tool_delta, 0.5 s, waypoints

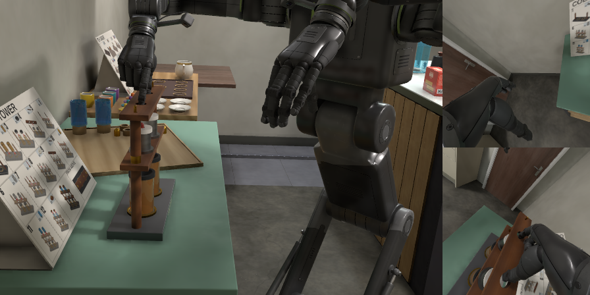R -163 247 1082, -1 100 0, 0 0 -100, 57, tips 14 -2 125, 15 95 126, 6 45 63, -10 43 55, -22 42 51. L 121 184 753, 0 100 0, 69 0 72, 96, tips 15 12 123, 21 -106 124, 4 -106 125, -13 -107 122, -28 -104 102. Base. Camera 528, 1 31 95, 100 -4 0

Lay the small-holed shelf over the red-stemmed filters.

R500500487500500500505t500497500i500504500m500500500r500500500l500500500 L500500500 B500500500
